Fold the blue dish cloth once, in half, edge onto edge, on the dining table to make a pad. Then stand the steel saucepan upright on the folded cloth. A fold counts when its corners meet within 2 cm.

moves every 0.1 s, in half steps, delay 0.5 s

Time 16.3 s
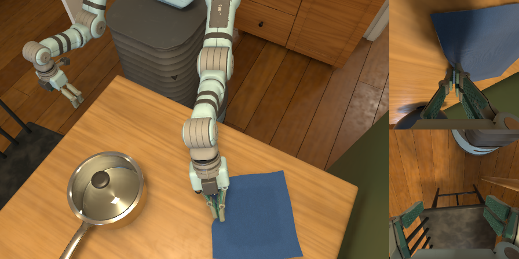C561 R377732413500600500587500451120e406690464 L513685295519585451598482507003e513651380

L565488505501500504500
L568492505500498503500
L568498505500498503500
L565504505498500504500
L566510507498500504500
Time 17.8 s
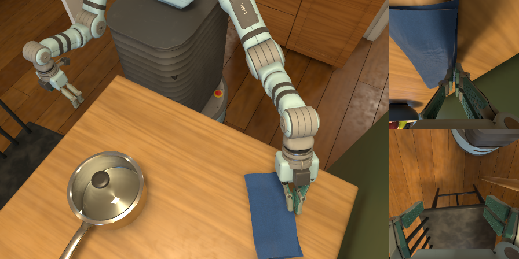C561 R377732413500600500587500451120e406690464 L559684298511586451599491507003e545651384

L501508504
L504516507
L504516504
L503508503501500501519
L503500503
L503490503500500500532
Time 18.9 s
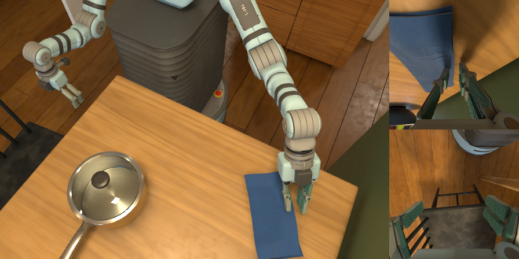C561 R377732413500600500587500451120e406690464 L561685300511586451599491507039e547652385

hold
hold
hold
L500498500
R500492500e500494500 L500492500e500494500
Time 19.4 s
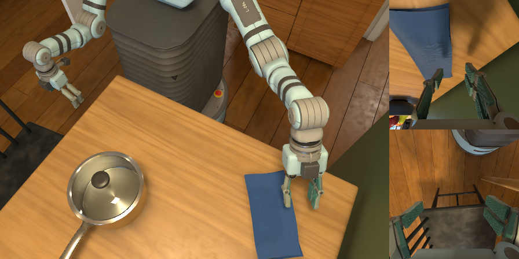C561 R377732413500600500587500451120e406690464 L561675300511586451599491507048e546647384

R500480500e500480500 L500480500e500482500
R500466500e500466500 L500466500e500468500
R500456500e500458500 L499456501e499458499
R500446500e499454499 L499446501e499452499
R500450500e499454499 L500450500e499452499
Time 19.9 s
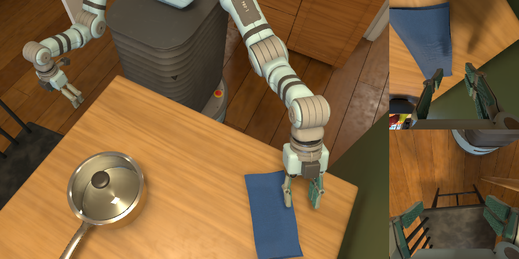C561 R377731413500600500587500451120e406690463 L561675300511586451599491507048e546647383

R500456500e500456500 L501454501e500456500
R500460500e500458500 L500458500e500460500
R500460500e500460500 L500458500e500460500
R499464501e501462501 L500464500e500464500
R499464501e501462501 L500464500e500464500
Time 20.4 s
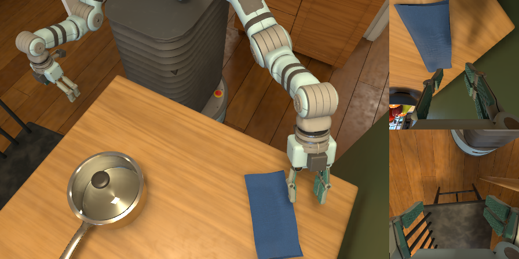C561 R377718413500600500587500451120e406679463 L561662300511586451599491507048e545635383

R500460500e500460500 L500460500e500460500
R500460500e500460500 L500460500e500460500
R501460501e500460500 L500460500e500462500
R501460501e501460501 L500460500e500462500
R500468500e501462501 L499466501e501466501
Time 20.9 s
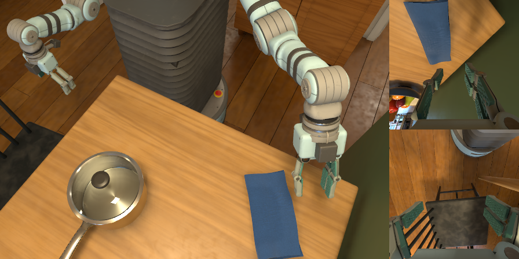C561 R377707413500600500587500451120e406668463 L561651300511586451599491507048e545624383

R500480500e500466503 L500478500e503474503
hold
R500498500
hold
hold
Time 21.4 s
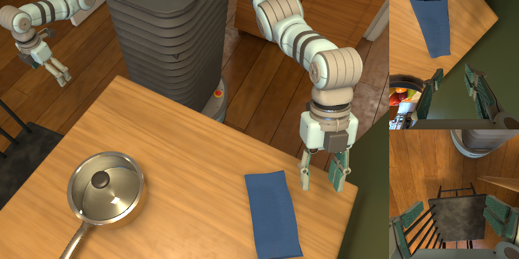C561 R378698413500600500587500451120e406658463 L561642300511586451599491507048e545614383

hold
L476500498499504499522
L448506491499508499500
L417510487499512499500
L394512484499518499500
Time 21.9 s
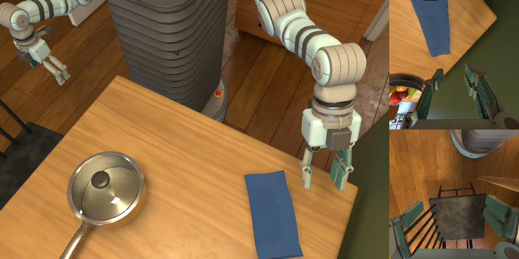C561 R377697413500600500587500451120e406656463 L561641299511586451599491507048e546612383

R499500501 L383514486497520500500
L384512490496518501500
L384512496494518503500
L384510499493520504500
L381510501493520504500
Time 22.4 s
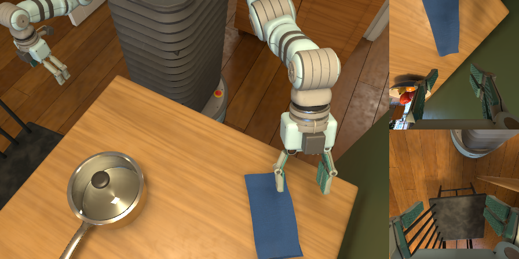C561 R377697413500600500587500451120e406656463 L541643296507586449599490496070e538616382

L385508503493518504500
L382506506490518507500
L384504510488518508500
L385504514488516508500
L386502516488516508500
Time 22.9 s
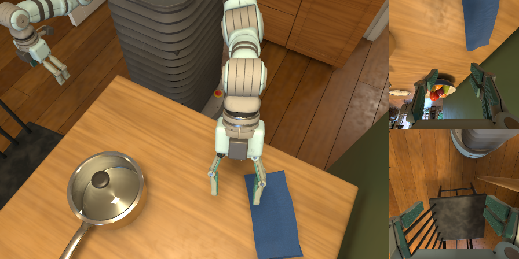C561 R377697413500600500587500451120e406656464 L512646296498583444598490481070e523623382

L383502521488516511500
L384500526487516512500
L386496530485516514500
L393494532487514512500
L411492528490512512500
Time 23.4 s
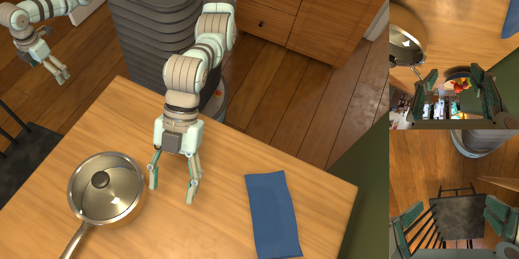C561 R377697413500600500587500451120e406656464 L481648299484576437594493467070e508629386

L438494522493510510500
L468496513
hold
hold
L501500499
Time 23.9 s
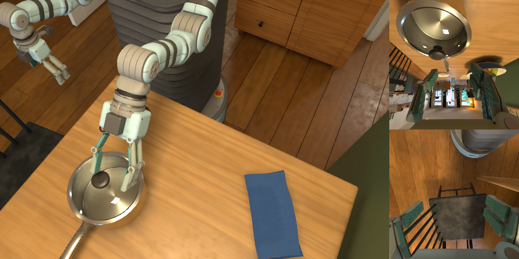C561 R377697413500600500587500451120e406656464 L452647306468566432590498456070e494635393

hold
L500500500
L499512499
L496528498
L496544498
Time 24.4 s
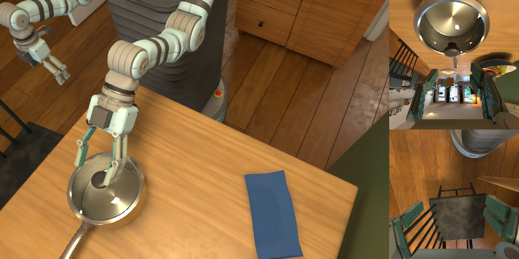C561 R377697413500600500587500451120e406656464 L447646308465564432589499454070e493636395

L494554500
L497548500
L499536501
L500518503
hold
L500500500
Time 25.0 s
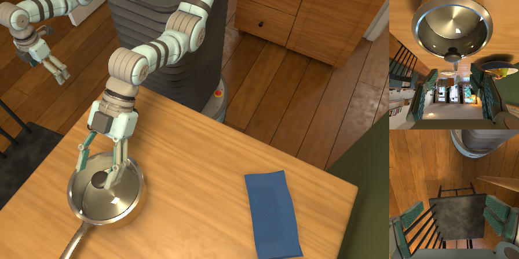C561 R377697413500600500587500451120e406656464 L447654307465565432589499454070e493638396

L500500500500500500460
L500498500499500501460
L500498500499500501460
L500500500500500500460
L499504501503500500460
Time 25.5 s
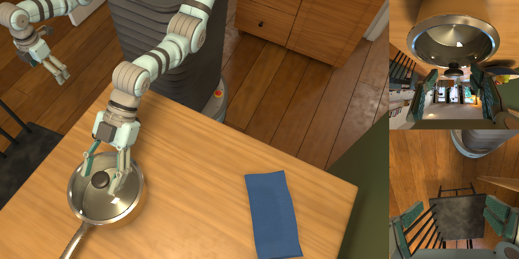C561 R377697413500600500587500451120e406656464 L446660307465565432589499454070e493640398

L500508500504500502490
L500510497504500504490
L501510499504500504490
L501508499503500503490
hold
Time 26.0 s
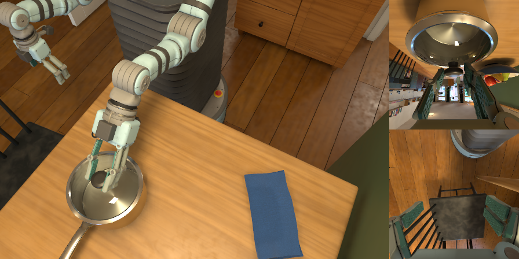C561 R377697414500600500587500451120e406656464 L446659308466564431589498454040e493640398

hold
L500508500
hold
hold
L507508510
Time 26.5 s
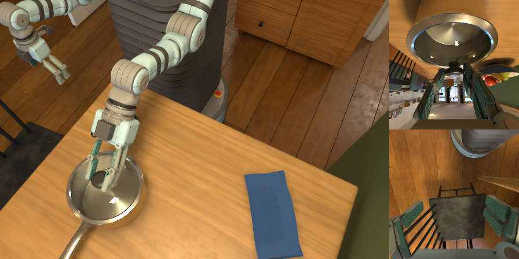C561 R377697413500600500587500451120e406656464 L446659308467564431589497454040e493640398

L512508524
L521508540
L528508553
L529508558
L531508556
L531508556506498503500
L529508555
L529508558
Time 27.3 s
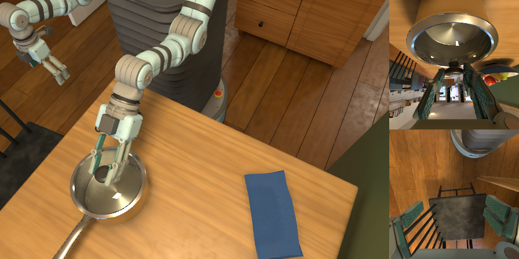C561 R377697413500600500587500451120e406656464 L449659314466563430588497453040e496648403

L529508558
L529508558
L528508556
L524508546
L517508536
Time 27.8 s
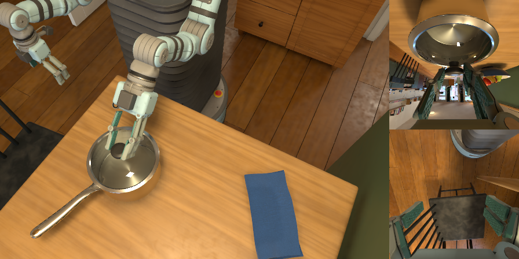C561 R377697413500600500587500451120e406655463 L456659329465563431589499454040e501658413

L511508520
L505508509503500500530
hold
hold
hold
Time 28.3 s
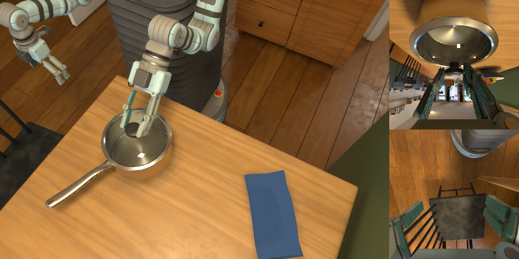C561 R377697413500600500587500451120e406656464 L463659342465563431589499454040e505663421

hold
hold
L500494500
L500472500
L500450500
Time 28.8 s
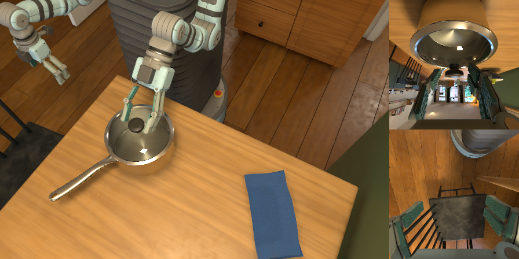C561 R377697413500600500587500451120e406656464 L464660344465564432589499454070e506664422

L500440500
L500440500
L500462500
hold
hold
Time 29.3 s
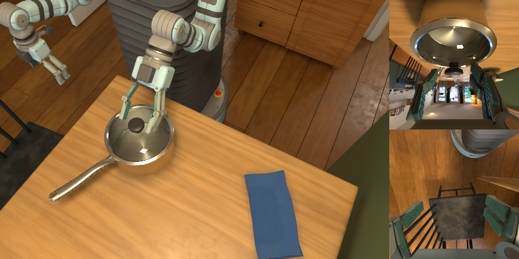C561 R377697413500600500587500451120e406656464 L464656344465564432589500454070e504662419

L500500500
L496500498501498501460
L479498484507492510460
L460496466516484520460
L435500451529470531460
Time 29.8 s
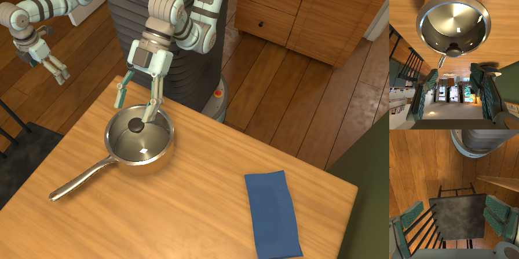C561 R377697413500600500587500451120e406656464 L464646344465564432589500454070e502658414

L413506445540460540460
L410520456545454537476
L413534469550448533500
L424538483546444529500
L434536491542442524500
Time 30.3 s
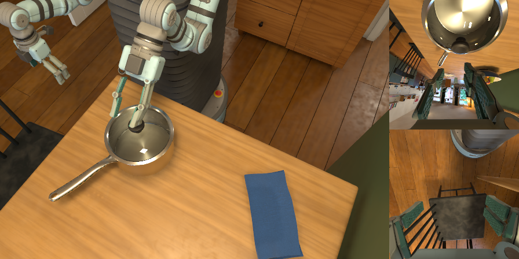C561 R378697413500600500587500451120e406656464 L455646337465568436593517467024e495652409

L450530500533452518500
L470520503521466511500
L483510502510480507500
hold
hold
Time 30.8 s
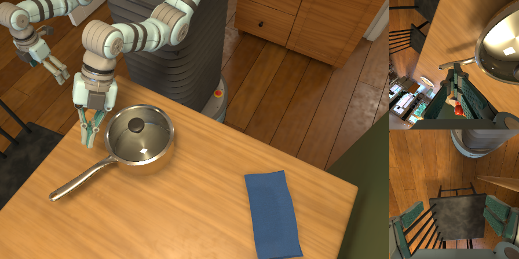C561 R377697413500600500587500451120e406656464 L433655329472584453585544528000e480633401

hold
L500520500501500501500
L500542500503498503500
L500562500501496504500
L503574497501492507500
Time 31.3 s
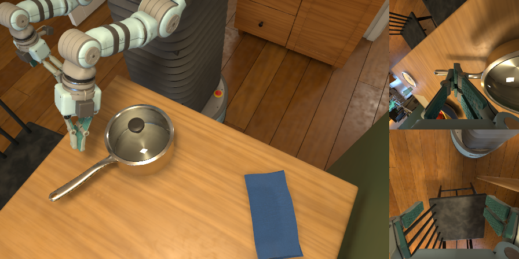C561 R377697413500600500587500451120e406656464 L429658329474587457577545546000e477628400

L518560481503486509500
L534538463502480511500
L549516447501474513500
L559504440501472513500
L567498437502470511500
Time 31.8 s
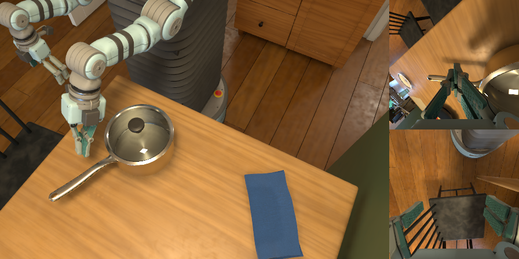C561 R377697413500600500587500451120e406656464 L429671329473586457574547549000e479632401

L573498440502470511500
L577498448501468513500
L582500453501466513500
L585500459500468508500
L585500462498470507500
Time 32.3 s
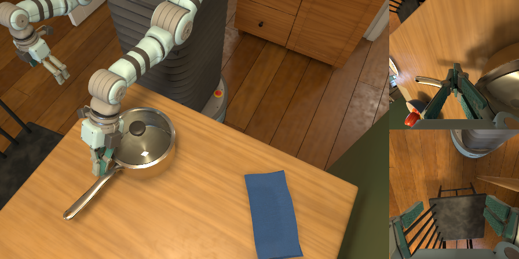C561 R377697413500600500587500451120e406656464 L442676315475585454555552565000e487630394

L588502465498474504500
L590504471500478500500
L594504478502482496500
L593506485502486493500
L592504493505490490500
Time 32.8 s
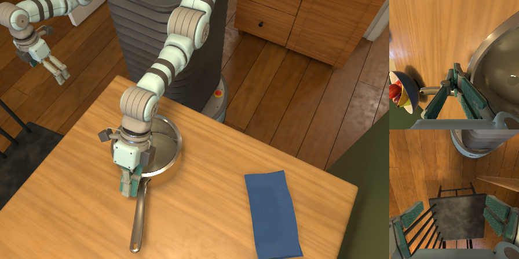C561 R377697413500600500587500451120e406656464 L463675303480583447529556578000e497629389

L592502502506492489500
L589498510506494489500
L588498519509496489500
L585500527510496490500
L585500533512496492500
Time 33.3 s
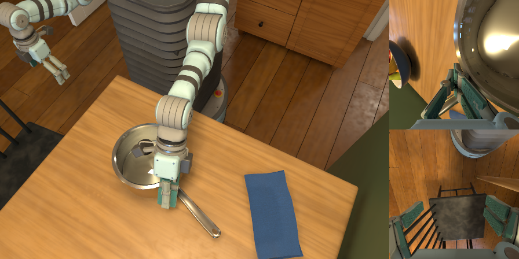C561 R377697413500600500587500451120e406656464 L489676298492584447518554582000e508631387

L581500540513496493500
L578500548513496493500
L573498555513496496500
L566498562514496498500
L558500569514496498500
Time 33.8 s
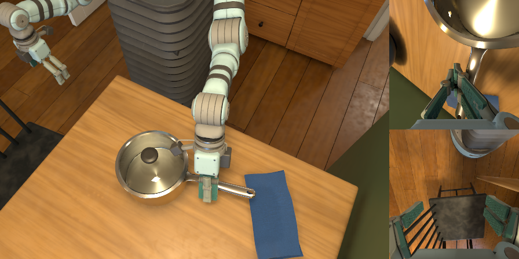C561 R377697413500600500587500451120e406656464 L510675303501588453519546587000e523636388

L551502573514496498500
L543500578516498499500
L534500583515498502500
L525502589515500502500
L517500586515502502500
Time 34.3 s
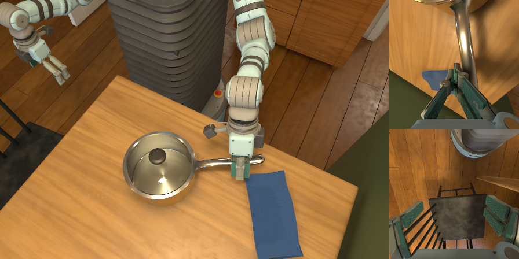C561 R377697413500600500587500451120e406656464 L529675319505593463517536592000e541640395

L513492575515504502500
L508480555515506502500
L505452523510508502500
L503432492504510502500
L501436486501510501500
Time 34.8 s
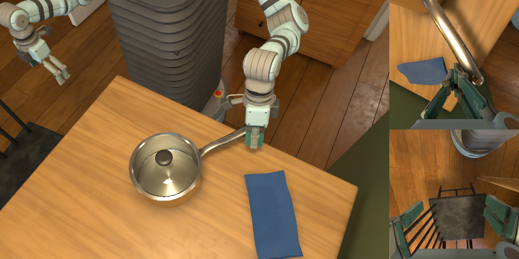C561 R377697413500600500587500451120e406655464 L537675341506596473517526595000e563637406

L500450492500506500500
L499472496
L499492499500502500500
hold
hold
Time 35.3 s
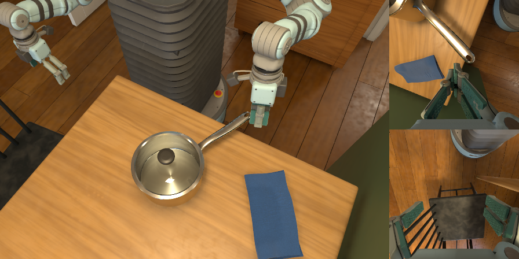C561 R377697413500600500587500451120e406656464 L539661346504597478524521595000e569627404

R500496500 L500496500
R500486500e500486500 L500486500e500486500
R500472500e500470500 L500472500e500470500
R500458500e500458500 L500458500e500458500
R501450501e499456499 L499448501e499456499
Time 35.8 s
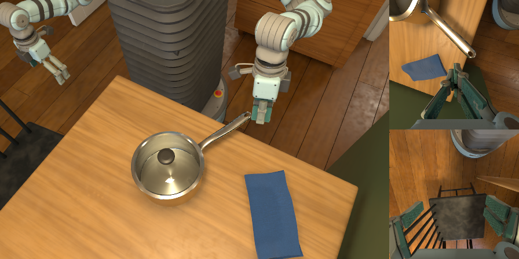C561 R377697413500600500587500451120e406656464 L539659345504597478525520595000e569626403

R500446500e499456499 L499446501e500454497
R500454500e499458499 L500454500e500458500
R499462501e500460500 L500462500e500462500
R499464501e500460500 L500464500e500462500
R500460500e500458500 L500460500e500458500
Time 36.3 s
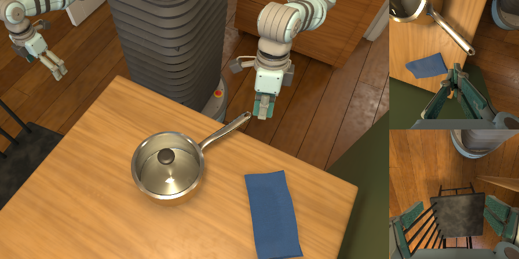C561 R378686413500600500587500451120e406648463 L539648345503597478525521595000e569618403

R500458500e500458500 L500458500e501458501
R500458500e500458500 L499458501e501458501
R500462500e500460500 L499462501e501460501
R500466500e501460501 L500466500e501460501
R500480500e503468503 L500478500e501470504
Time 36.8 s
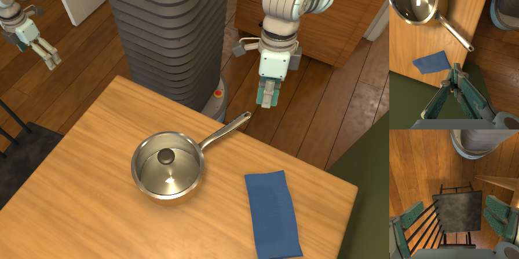C561 R377676413500600500587500451120e406637463 L539638345504597478525521595000e568607403

hold
L500500500
hold
hold
hold
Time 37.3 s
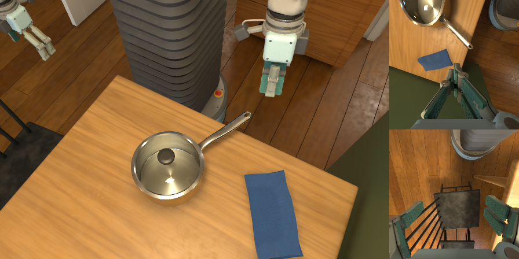C561 R377667413500600500587500451120e406626463 L539629345504597478525521595000e569597403

L486514497500496511540
L469532490498492524540
L448550485497484541540
R500498500 L433560483497478555534
L430556486498472559500
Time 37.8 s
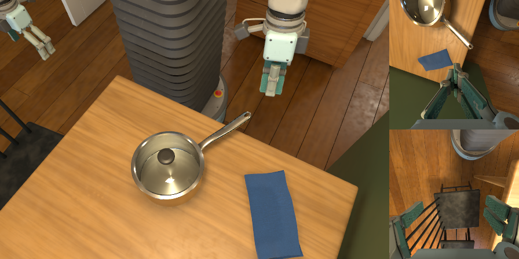C561 R377667413500600500587500451120e406626463 L539629345504597478525520595000e569597403

L434546491499468561500
L441540495502466561500
L449534495505462558500
L459528494506460557500
L470524495508460553500
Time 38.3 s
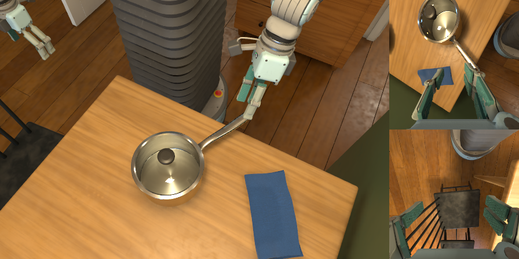C561 R377667413500600500587500451120e406626463 L523644342467591474496526596044e571600408

L485518495507466543500
L494514497505474528500
L500506497502484514500
hold
hold
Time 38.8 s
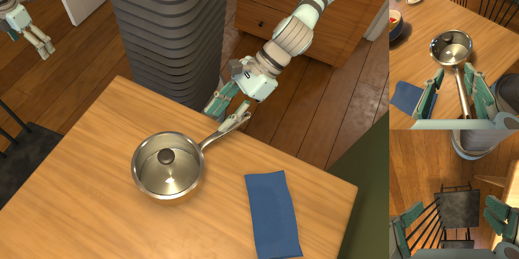C561 R377667413500600500587500451120e406626463 L512652340438569463456509589044e573606416

hold
hold
L494516497
L490536495
L485556492
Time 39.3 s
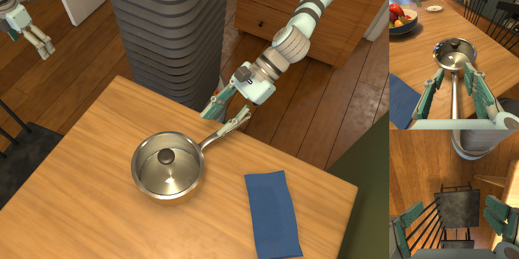C561 R377667413500600500587500451120e406626463 L512653340435562456444500583044e574607419

L481570491
L481578491
L483574491
L489552494
L496526498
L500518500
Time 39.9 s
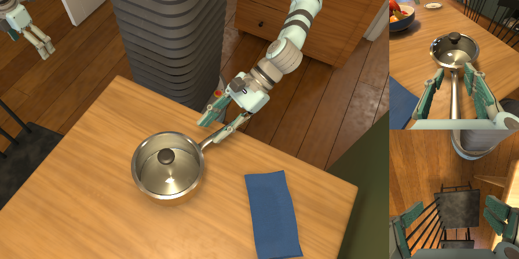C561 R377667413500600500587500451120e406626463 L508665338434561456445500583045e564618419

L499514499
hold
L500502500
hold
L500500500500500500460
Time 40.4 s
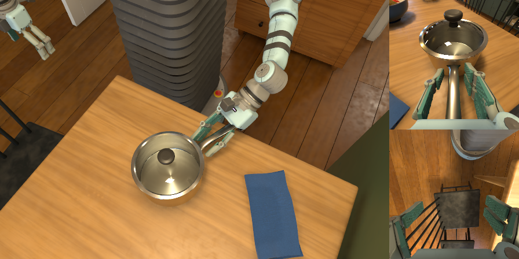C561 R377667413500600500587500451120e406626463 L505678337434561456445500583045e554624418

L500500500500500500460
L500500500500500500460
hold
hold
hold
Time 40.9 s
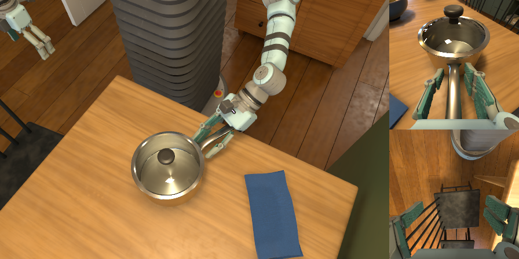C561 R377667413500600500587500451120e406626463 L505678336435562456444500583034e554625418

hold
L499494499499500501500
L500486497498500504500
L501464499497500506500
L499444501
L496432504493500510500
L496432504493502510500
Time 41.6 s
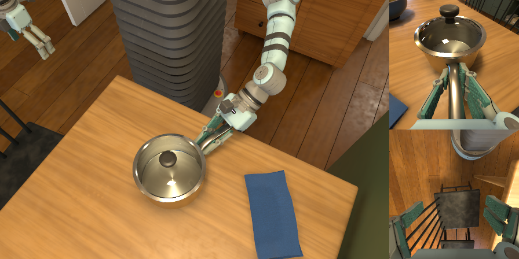C561 R377667413500600500587500451120e406626463 L505678336435562456445500583021e554625418

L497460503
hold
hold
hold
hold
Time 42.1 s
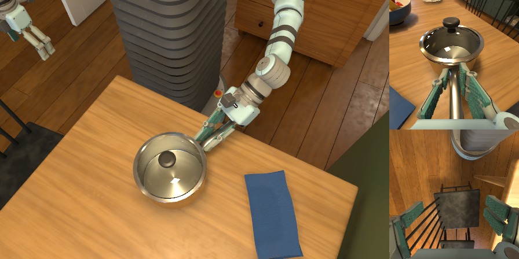C561 R377667413500600500587500451120e406626463 L506667336434561455444500583023e561620419

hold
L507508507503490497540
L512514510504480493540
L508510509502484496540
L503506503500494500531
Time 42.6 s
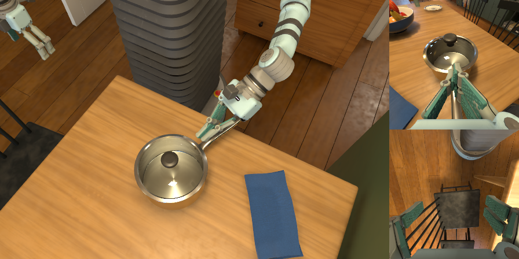C561 R377667413500600500587500451120e406626463 L505664336433559455444500583000e562619419

L499520499
L497538497
L494544497
L496540498
L499530499
